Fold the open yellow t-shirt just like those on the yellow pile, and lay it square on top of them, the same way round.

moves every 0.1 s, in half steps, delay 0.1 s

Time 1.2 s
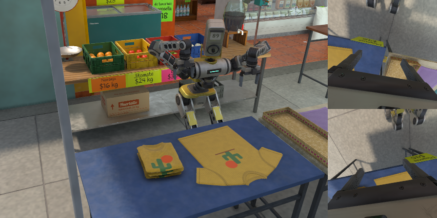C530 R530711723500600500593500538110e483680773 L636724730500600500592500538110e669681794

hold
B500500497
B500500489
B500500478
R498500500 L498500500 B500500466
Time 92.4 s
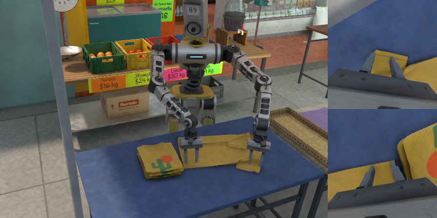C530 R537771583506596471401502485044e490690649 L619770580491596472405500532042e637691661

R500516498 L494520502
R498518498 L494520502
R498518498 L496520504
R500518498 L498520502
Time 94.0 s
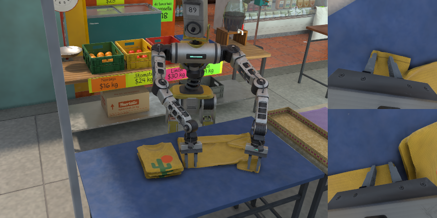C530 R537778583504595471401500485032e495695651 L617778581491595472405500532030e633695661

R506508502502500498495 L502508500502500500496
R506508502
R506508502500500500495 L500508502500500500495
hold
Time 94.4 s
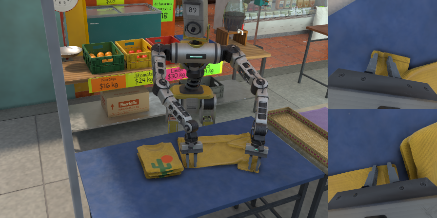C530 R538778583504595471401500485023e495695651 L618778581491595472405500532022e633695661

R506508504500500498496 L500508502500500500496
R506508504502500498500
R506508504502500500495 L502508502502500500495
hold
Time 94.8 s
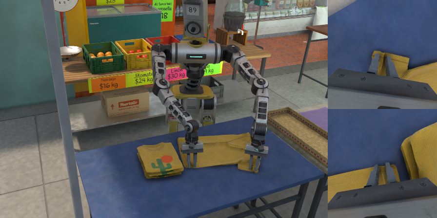C530 R538778583505595471401500485015e495695651 L618778581491595471405500532015e633695661

R506508502502498498496 L502508502502500500495
hold
R506508504500500500497 L500508502502500500497
hold
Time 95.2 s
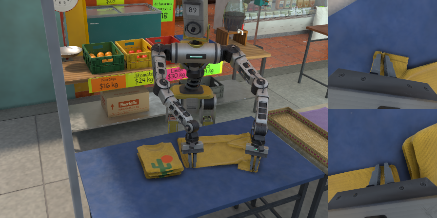C530 R539778583505595470401500485009e496695651 L618778581491595472405500531007e633695661

R508508504
L500508500
R508508504502500498495
L500508502500502500495
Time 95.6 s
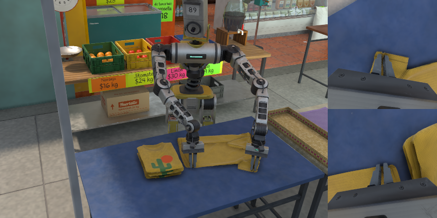C530 R539778583504595470401500485002e496695651 L618778580491596472405500531007e633695661

hold
hold
hold
hold
R504502506e496492496 L500502502
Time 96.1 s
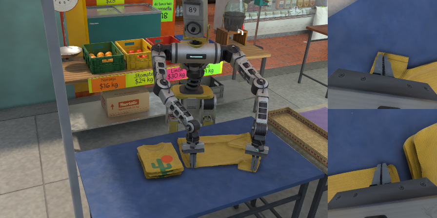C530 R539778583504595470401500486002e497695651 L618778580491595471405500532003e633695661

R504498508500498498500 L502494502502500500500
R502490506498498498500 L502482502
R498482506496500498500 L502470500502498500500
R498476508492500498500 L502460500498498500500
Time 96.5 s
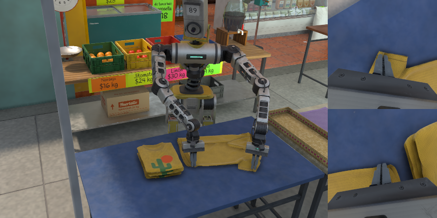C530 R540776584506595469401501485002e494693650 L618775581491596472405500532003e635694661

R498476508492500498500 L502456498494500500500
R498480508492500498500 L502452500492500498500
R498482506492500498500 L502452500492500498500
R498484506492500498500 L504456500490500498500
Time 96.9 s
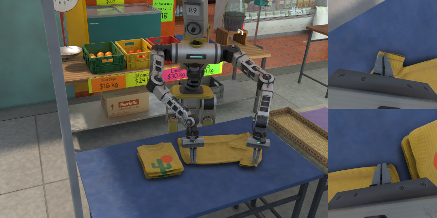C530 R539771586507593463401501485002e486688648 L619764581492594467405503531003e642687663

R500482506492500498500 L504458500490500498500
R498484510492500498500 L502460508492500498500
R498484512492500498500 L498462516494500498500e531470519
R498484512490500498500 L497466528494500498500
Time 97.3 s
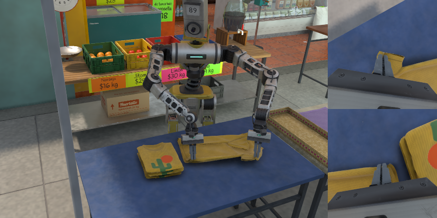C530 R539768588508590458401502484002e483686648 L619756582493592462405505531003e647684666

R498484514490500498500 L495466534494500500500
R496488514492500498500e482484501 L495470538494500500500
R498488514492500498500 L495472538494500498500
R498488516492500498500 L495476538494500498500
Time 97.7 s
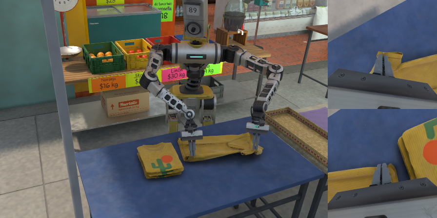C530 R539765590509587452401502484002e478683648 L618749589493590457405508531003e654678672

R499490518492500498500 L495478538494500498500
R496490516492500498500 L493480538494500500500
R497492518490500498500 L493480540494500500500
R497494518490500498500 L495484540494500498500
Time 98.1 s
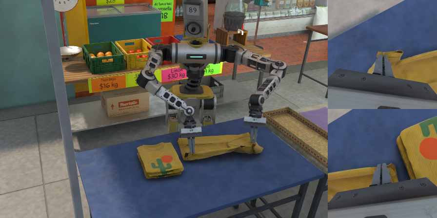C530 R538762594511584446401502484002e475682649 L616745597494588453405510530003e660676678

R497496518492500498500 L495488542494500498500
R497496518492500500500 L493494544
R497498520492500500500 L493498544498500500500
R497500522494500498500 L493500544
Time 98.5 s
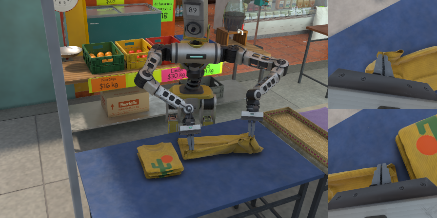C530 R538761598511580441401502484002e471682649 L615742607495586450405512530003e665675685

R499502522494500498500 L493502544
R497500520492500498500 L493502544502502500500
R497500518492500498500 L493502546
R497500518 L493502546502500500500
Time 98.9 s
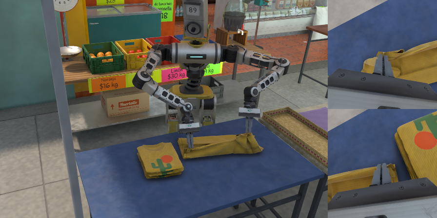C530 R537761603512576437401503484002e469684651 L614742616495586450405512530003e668675690

R499502520496500500500 L493504544e511494520
R497504520 L493510542502500500500
R497508520 L493514542
R496508516 L493520542502500500500
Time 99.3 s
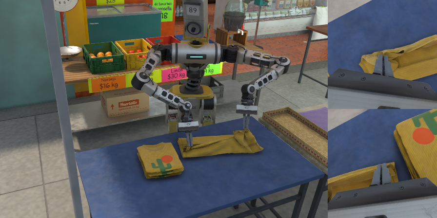C530 R536762607512575435401502484002e467686651 L612744626495587451405511530003e670675694

R499510518 L495524540
R499512518 L495526538502500500500
R498512516 L493526538
R496512514 L495528536502500500500
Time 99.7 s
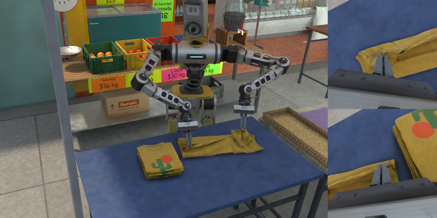C530 R536764611512575435401502484002e466687652 L611749634495587452405511530003e671677698

R496514514 L495530532
R498514512 L495530526
R498512510 L497528522
R500508506 L498522516502500500500
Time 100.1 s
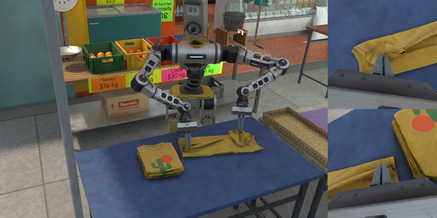C530 R535767613512575435401502484002e466689653 L610755641495588452405511530003e671679699

R500506504 L498514510
R500504502 L498508504
hold
hold
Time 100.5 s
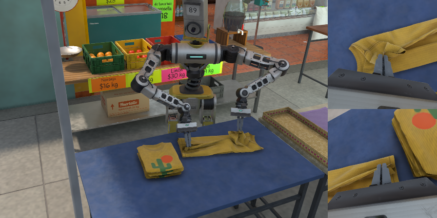C530 R535768614512575435401502484002e466690653 L609758643495588453405511530003e671681699

hold
R500498498 L502494496
R502496494 L502490490
R502492490 L504486484
R502492488 L503484480
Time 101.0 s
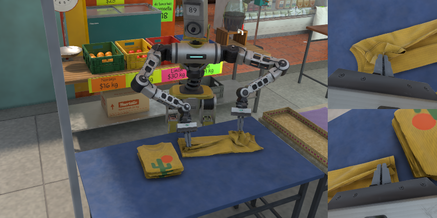C530 R535767613512575435401502484002e466690653 L610756641495588453405511531003e671680699

R502490484e504486494 L505480474
R503490482500500498500 L507478468e498488490
R503492482 L507480466e498486488
R503494482 L507484466e498488488
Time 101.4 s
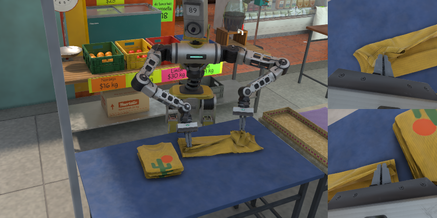C530 R536765610513575435401503484002e467688652 L611752634495588453405510530003e671678697

R503496480 L507492464
R503498480 L507496462
R503500480498500500500 L507496462498500500500
R503502482 L509496462496500500500
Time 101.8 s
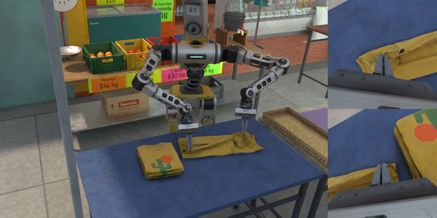C530 R537765606513575435401503484002e468687652 L612750627495588453405510531003e670677694

R503502482 L509498460496500500500
R503502482 L509500460
R503504482 L509500460498500500500
R503504482 L507498462496500500500
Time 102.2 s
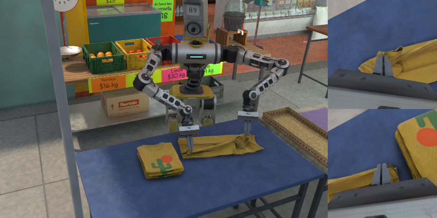C530 R537765601513574434401503484002e470687651 L615750618494587451405511530003e668677690

R501506482 L509502464496500498500
R501506482 L507510466496500498500
R504510484 L507516466
R504510484 L507522468498500500500
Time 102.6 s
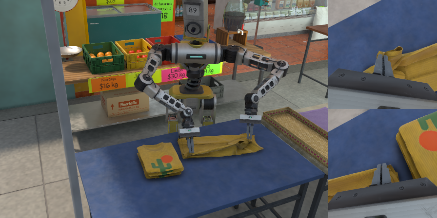C530 R538767598513574434401503484002e472688651 L616752610495586449405513530003e666679687

R502510486 L505524474496500500500e487504480
R502510490 L503522478e490504484
R502508492 L503514482
R502506494 L502512488
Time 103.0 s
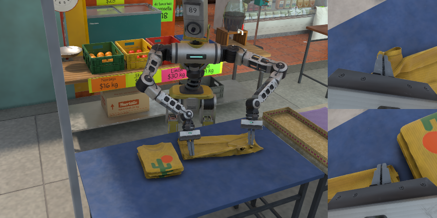C530 R538769595513574434401503484002e473689651 L617756605495585447405513530003e664679684

hold
R500502500
hold
hold
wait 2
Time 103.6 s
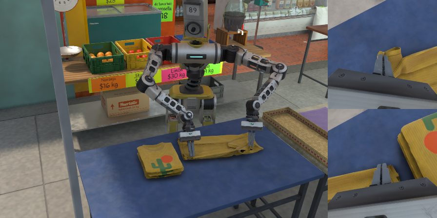C530 R539769595513574434401503484002e474690651 L617757604495585447405513530003e663680683

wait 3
R500500498502500500500 L502500496
R502500494 L502498490
R502498490504500502500 L501494482502500500500
R502498488506500502500 L501494476
R502500484508500502500 L503496472502500500500
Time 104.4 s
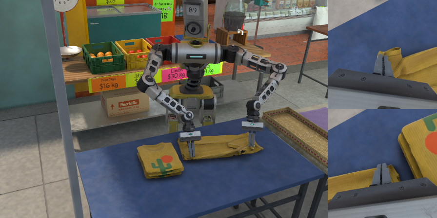C530 R539769593512576436401503484002e475688650 L618756602495585448405513530003e662680681

R504502484508500502500 L505498470504500500500
R504500484508502502500 L505498468504500500500
R504502484508500502500 L505500468504500500500
R504502484508500502500 L505504468504500500500
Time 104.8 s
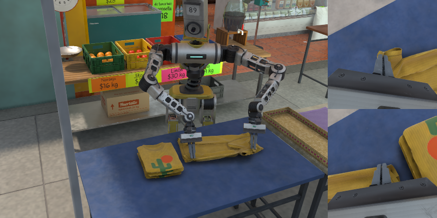C530 R539769590511579440401502485002e478687649 L619756596495586450405512530003e660680678

R502504486508500502500 L505508470504500500500
R502506488508500502500 L505512470504500500500
R502506488508500502500 L503516472504500502500
R502508490508500502500 L503518476504500502500
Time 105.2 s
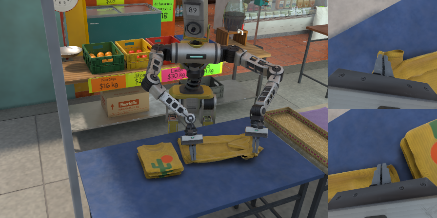C530 R540770587510583445401502485002e481687649 L620758589495588453405511531003e655681673

R504508492506500502500 L503518480504500500500
R502506494504500500500 L504514486
R500504496504500500500 L504510490502500500500
hold
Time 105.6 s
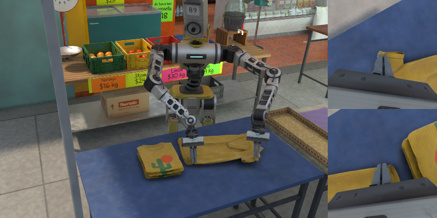C530 R540772585509586449401502485002e485688648 L620761585494589456405509531003e651684669

R502500500 L500502498
hold
hold
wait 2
R500502498502500500500 L502504492502500500500
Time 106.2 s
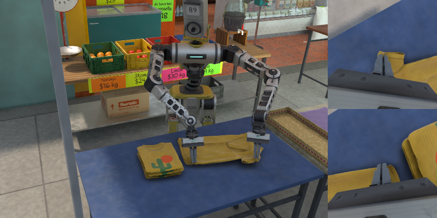C530 R541772585509586450401502485002e485688648 L620762584494590456405509531003e651684669

R500504496504500500500 L502510486504500500500
R500504494506500502500 L502512484506500502500
R500504494508500502500 L504512484506498502500
R500504494508500502500 L504512484504498500500
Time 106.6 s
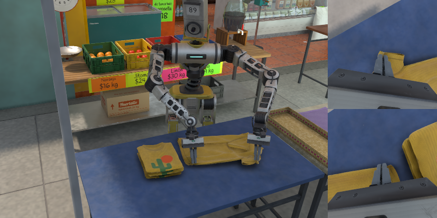C530 R540772584509587452401502485002e486688648 L621764582493591458405507531003e648685667

R500504494506498502500 L504514484504500500500
R500504494506500502500 L503512482504500500500
R500504496506500500500 L504510484504500500500
R500502498504500500500 L502506492
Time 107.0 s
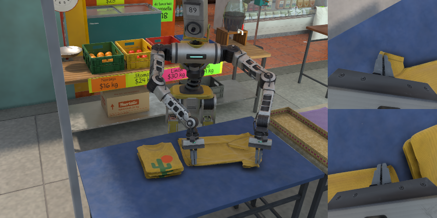C530 R541773583508590457401501485002e489690649 L621767578493592462405506531003e641688663

L502502498
L500500498500500500500
hold
L500500500
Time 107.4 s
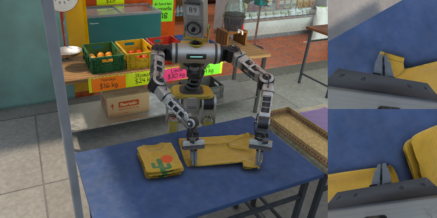C530 R541773583508591458401502485002e490690649 L622767577493593463405505531003e640689663

hold
hold
R500500502 L500498504
R498498506498500500500 L498494510498500500500
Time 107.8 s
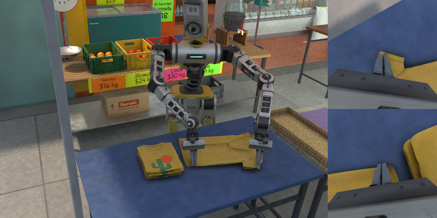C530 R541773583508591458401502485002e489690649 L622767577493593463405505531003e641688663

R498494508494500500500 L498490516
R498494512494500500500 L499488522498500500500e526480513
R496494514494500498500 L495486528496500500500
R496492516492500498500e480482497 L495484532
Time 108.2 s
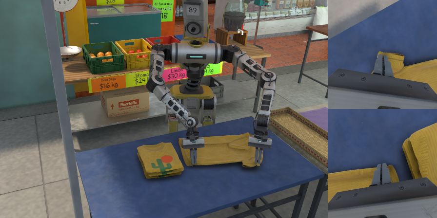C530 R540773584508589456401501485002e487688648 L621765581493592462405506531003e645686665

R496490516492500498500 L495482534496500498500
R496490516492500498500 L497480532496502498500
R496492516492500498500 L495480532496502500500
R496492516492500498500 L495480532496500500500
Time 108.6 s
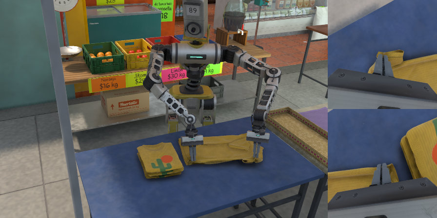C530 R539771588509586450401502485002e482685648 L620761588493591458405508531003e654681671

R498490516492500498500 L497478530496500500500
R496490514494500500500 L497478530496500498500
R498490514494500500500 L497474530
R496488514494500498500 L497470528496500500500
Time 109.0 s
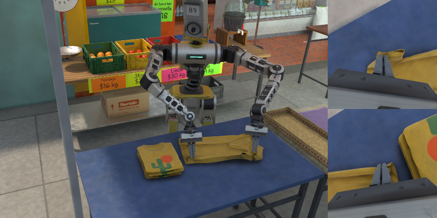C530 R539769592510583445401502484002e478684648 L619756595494589455405509531003e659679676

R496488514494500498500 L497468526496500500500
R498486514494500498500 L495468528496500500500
R498488512494500498500 L497468528
R498488512494500498500 L497470528496500498500
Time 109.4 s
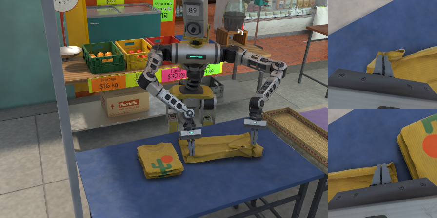C530 R538766595511580441401502484002e475683649 L618749601494588452405510531003e663676682

R498490514494500500500 L497474528496500498500e513484518
R496490514494500500500 L495476526
R496494512494500498500 L497480526496500500500
R498496512494500498500 L497488528
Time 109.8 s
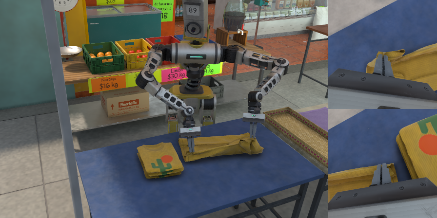C530 R538764597511578438401502484002e473683649 L617744606495587451405511530003e665674685

R498498514496500500500 L497496530
R496500512 L495502530
R496506512498500500500 L495510528
R498508514 L495518528502500500500
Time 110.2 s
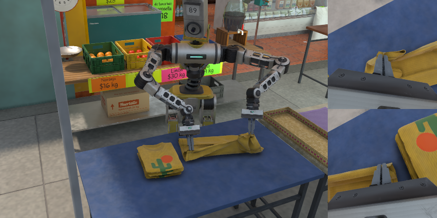C530 R537763600512576436401502484002e471684650 L616743613495586449405512530003e668674690

R498510514 L495524530
R498510512 L495528532502500500500
R498512514498500500500 L495530530502500500500
R498512514 L495532530
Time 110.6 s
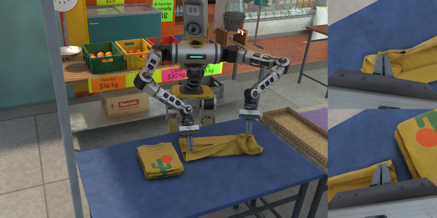C530 R537765603512575435401502484002e470686650 L615748620495587450405511530003e669676692

R498512512 L495532530502500500500
R498512512 L495530530
R498512512 L495528528502500500500
R498510512 L495526528502500500500
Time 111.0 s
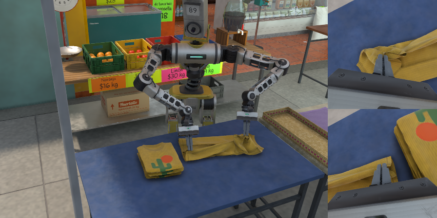C530 R537768606512575434401502484002e470688651 L614755626495587451405511530003e669678694

R498510512 L495526528
R498510512 L495528528502500500500
R498510510 L495528526
R496510510 L495526526
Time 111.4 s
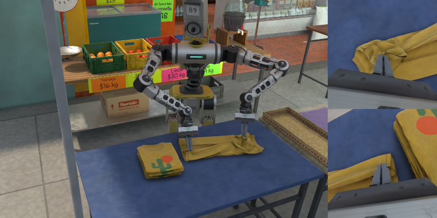C530 R536770608512575434401502484002e470689651 L613760631495588452405511530003e669680695

R496508510 L495524524e500504500
R498506508 L497520520502500500500
R500504506 L498514514
R500504504 L500510510
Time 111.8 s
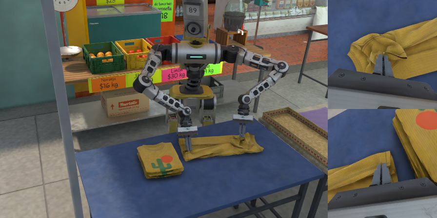C530 R536772610512575434401502484002e469691652 L612765637494588453405510531003e669682695

hold
L500502502
hold
hold
hold
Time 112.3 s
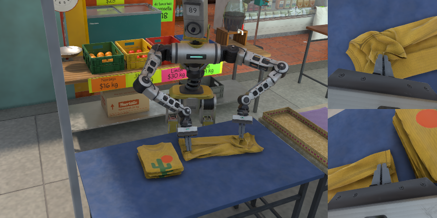C530 R536772611512575434401502484002e469691652 L612766638495588453405510530003e669682695

hold
R500500502 L500502502
R498502504 L500504506
R498504504500500498500 L498508510
R498506506 L498510514
R498506508 L499512518
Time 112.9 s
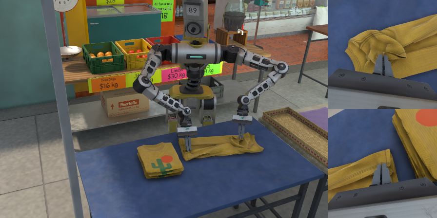C530 R535773611513574434401503484002e469692653 L611768640495588453405510530003e669683695

R498506510 L499514522500500502500
R498506510 L497514522502502502500
R498506510504500500500 L497514522
R498506508506500502500 L499512520504500500500
